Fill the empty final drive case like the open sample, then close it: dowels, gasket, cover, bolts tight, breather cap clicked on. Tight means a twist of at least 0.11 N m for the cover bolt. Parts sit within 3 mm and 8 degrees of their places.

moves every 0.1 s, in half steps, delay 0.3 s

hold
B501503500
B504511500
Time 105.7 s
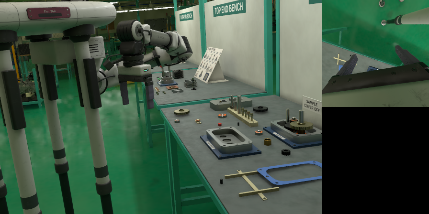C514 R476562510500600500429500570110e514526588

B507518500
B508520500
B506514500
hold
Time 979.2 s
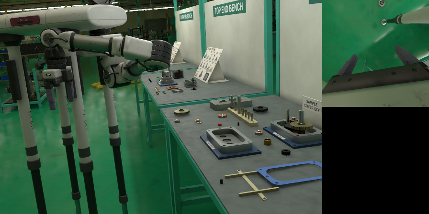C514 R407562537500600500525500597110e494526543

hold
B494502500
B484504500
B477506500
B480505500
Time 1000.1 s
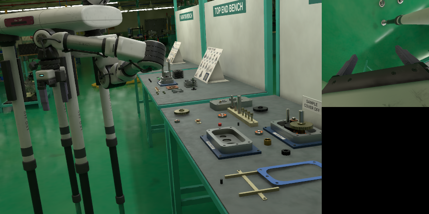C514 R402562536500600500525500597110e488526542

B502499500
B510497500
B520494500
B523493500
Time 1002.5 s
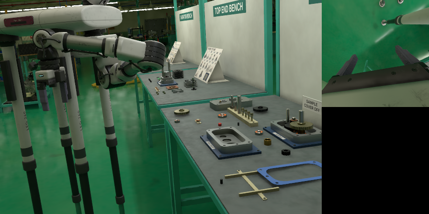C514 R402562536500600500525500597110e489526541

B503499500
B512496500
B521493500
B521493500
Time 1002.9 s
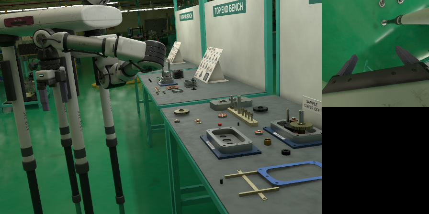C514 R401562536500600500525500597110e489526541

B512496500
hold
hold
hold
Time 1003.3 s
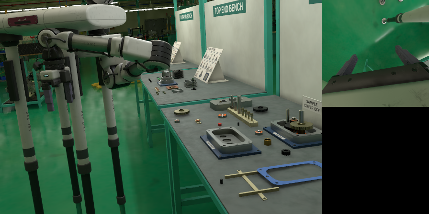C514 R408562531500600500525500597110e495526537

hold
hold
hold
B496502500
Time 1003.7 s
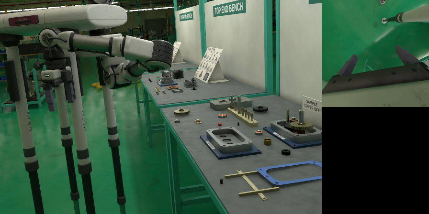C514 R408562531500600500525500597110e495526537

B487506500
B478510500
B477510500
B486506500
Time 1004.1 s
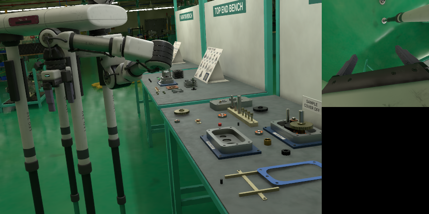C514 R408562531500600500525500597110e495526537

hold
hold
hold
hold
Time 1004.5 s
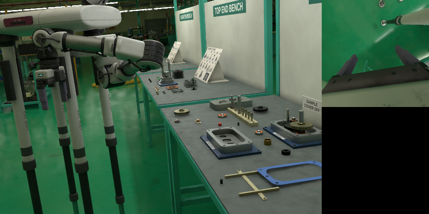C514 R400562538501600500525500597110e488526543

hold
hold
B500502500
B502508500
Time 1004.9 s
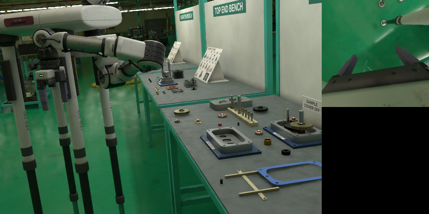C514 R401562537500600500525500597110e488526543

B504516500
B506520500
B505518500
hold
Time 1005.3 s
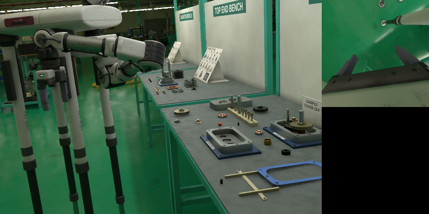C514 R401562538500600500525500597110e489526544

hold
hold
hold
hold
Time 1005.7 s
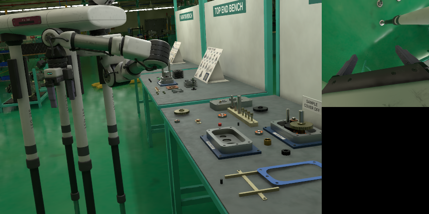C514 R405562545500600500525500597110e492526550

hold
hold
hold
B499494500
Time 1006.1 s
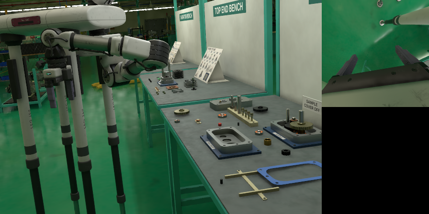C514 R405562544500600500525500597110e492526549

B498485500
B496478500
B496479500
B498486500
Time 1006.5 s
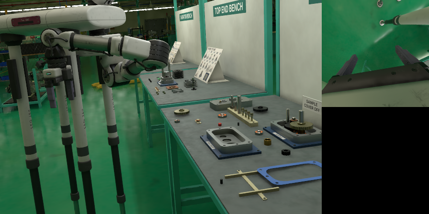C514 R405562544500600500525500597110e492526549

hold
hold
hold
hold
